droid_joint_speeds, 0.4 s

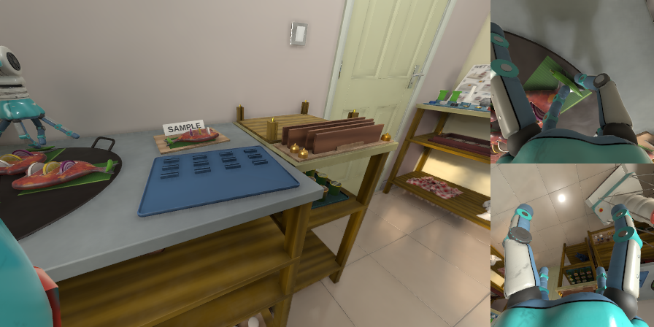R joints 66 98 -28 123 121 -110 -38, 301 -379 313, 0 0 -100, 0 100 0, 126, tips 0 -73 123, 72 0 123, 0 72 123, -72 0 123. L joints 3 94 -47 31 -47 71 -5, 141 862 31, 0 0 -100, 47 89 1, 14, tips 0 14 123, 96 0 108, 0 -14 123, -93 0 111. Torso joints 420. Base. Head 40 27. Camera 147 59 222, 68 57 -45, 64 -77 0

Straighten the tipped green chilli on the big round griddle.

[0.00, 0.00, 0.00, 0.00, 0.00, 0.00, 0.00, 0.00, 0.000, 0.000, 0.000, 0.000, 0.000, 0.000, 0.000, 0.000, 0.000, 0.000, 0.000, 0.000, -0.11, 0.06, 0.02, 0.13, 0.08, -0.07, 0.03, 0.88, 0.000, 0.000, 0.000, 0.000, 0.000, 0.000, 0.000, 0.002, -0.003, 0.000, 0.000, 0.000, 0.000, 0.000, 0.000, 0.000, 0.00, 0.00]
